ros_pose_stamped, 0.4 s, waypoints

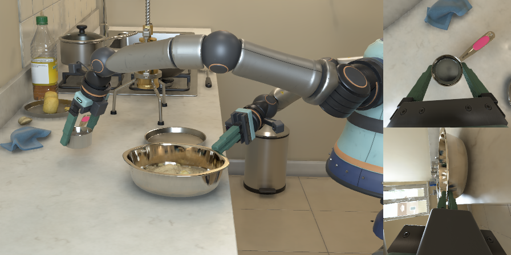R 270 392 967, -17 96 -23, -3 -24 -97, 4. L 567 586 967, 46 6 -89, 17 -99 2, 70. Camera -665 1410 1474, 67 -67 -31, -70 -71 2
right_pose: {position: {x: 0.2703, y: 0.3923, z: 0.9670}, orientation: {x: -0.784, y: -0.040, z: 0.078, w: 0.615}}
right_gripper: {position: 0.0041}
left_pose: {position: {x: 0.5665, y: 0.5861, z: 0.9669}, orientation: {x: -0.967, y: -0.085, z: -0.238, w: 0.009}}
left_gripper: {position: 0.0698}

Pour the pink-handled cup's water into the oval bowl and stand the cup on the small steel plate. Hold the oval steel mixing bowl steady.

right_pose: {position: {x: 0.2701, y: 0.3923, z: 0.9671}, orientation: {x: -0.785, y: -0.037, z: 0.080, w: 0.614}}
right_gripper: {position: 0.0000}
left_pose: {position: {x: 0.5365, y: 0.5684, z: 0.9978}, orientation: {x: -0.959, y: -0.155, z: -0.234, w: 0.026}}
left_gripper: {position: 0.0600}
